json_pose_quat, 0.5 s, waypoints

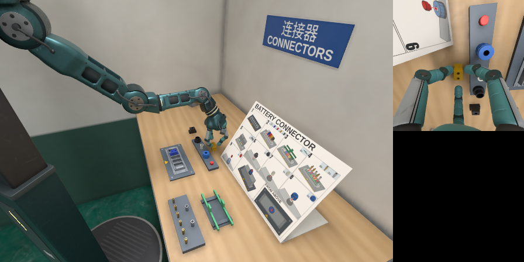R 448 -405 854, 0 1 -100, -15 99 1, 40, tips 0 -21 153, 20 11 153, -36 21 153. Base. Camera -267 -639 1432, 75 34 -56, 40 -92 -2
{"arm": {"position": [0.448, -0.405, 0.854], "rotation": [0.000, 0.075, -0.997, -0.003], "gripper": 0.040, "thumb": [0.000, -0.021, 0.153], "index": [0.020, 0.011, 0.153], "middle": [-0.036, 0.021, 0.153]}, "base": [0.000, 0.000, 0.000]}

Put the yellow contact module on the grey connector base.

{"arm": {"position": [0.449, -0.405, 0.850], "rotation": [0.001, 0.075, -0.997, 0.001], "index": [0.017, 0.010, 0.153], "middle": [-0.038, 0.022, 0.153]}}
